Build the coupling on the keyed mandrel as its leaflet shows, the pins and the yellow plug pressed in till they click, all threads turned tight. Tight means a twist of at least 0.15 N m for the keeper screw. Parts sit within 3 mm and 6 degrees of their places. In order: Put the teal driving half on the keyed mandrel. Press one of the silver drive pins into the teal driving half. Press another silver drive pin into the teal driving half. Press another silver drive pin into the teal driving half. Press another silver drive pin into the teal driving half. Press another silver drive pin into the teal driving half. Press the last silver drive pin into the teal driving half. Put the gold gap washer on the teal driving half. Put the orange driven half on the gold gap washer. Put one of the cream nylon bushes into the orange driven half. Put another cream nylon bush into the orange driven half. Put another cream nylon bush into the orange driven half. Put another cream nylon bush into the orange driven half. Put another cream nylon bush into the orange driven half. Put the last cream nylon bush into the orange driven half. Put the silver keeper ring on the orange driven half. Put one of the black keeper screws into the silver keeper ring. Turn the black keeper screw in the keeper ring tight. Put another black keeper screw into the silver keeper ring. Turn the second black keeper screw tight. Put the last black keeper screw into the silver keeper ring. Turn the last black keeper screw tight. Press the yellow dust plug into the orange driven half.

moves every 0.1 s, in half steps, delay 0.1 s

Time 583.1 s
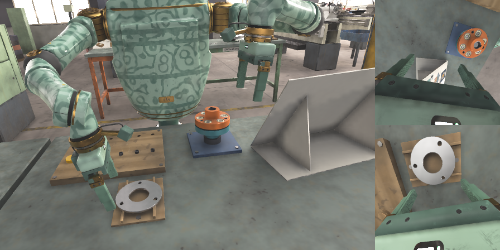C525 R452597366517598504521500402110e401532422 L538556405488599498484500599110e595515456

L413550455499498503500e431540446
L415550454499498503500
L416552456499498503500
L418554455497498503500
L419558455497498503500
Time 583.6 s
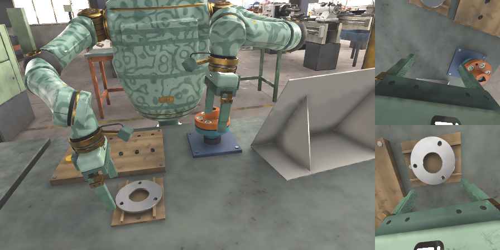C525 R452597366517598504521500402110e401532422 L515569393486599498482500598110e576524442

L421558454499498503500
L423560453499496503500
L423560453
L428560454497498503500
L435558457
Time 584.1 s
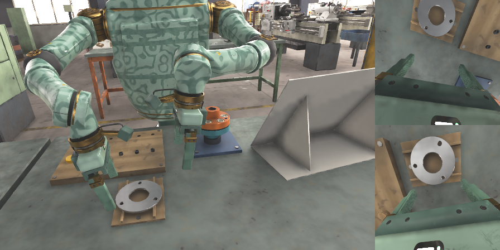C525 R452597366517598504521500402110e401532422 L494585380484599498480499598110e551532434

L452546467496498501500
L468534480
L485518489
hold
hold
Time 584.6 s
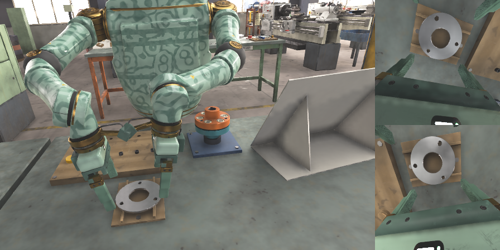C525 R452597366517598504521500402110e401532422 L482597373483598497479500598110e532535434

hold
hold
hold
L502498499
hold
hold
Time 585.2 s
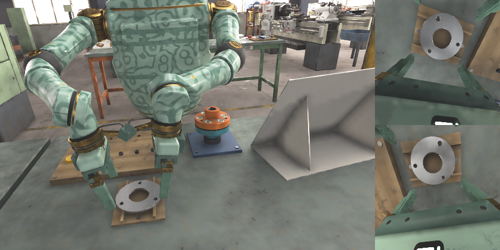C525 R452597366517598504521500402110e401532422 L482597372483598496479500598110e532535434

L500500500
hold
hold
R494508500500502500460 L506508504500498500460
R489518500500502500460 L511520506500498500460
R491524499500502500460 L510528504500498500461
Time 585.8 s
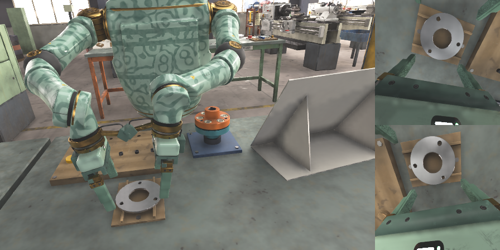C525 R451598366517598504521500402093e401533422 L483598373483598496478500598074e533536434

R496526500500500500473 L506528504
R499526503 L501528504
R503524503 L500526500
R505516502 L496518500
R507508501 L491510499
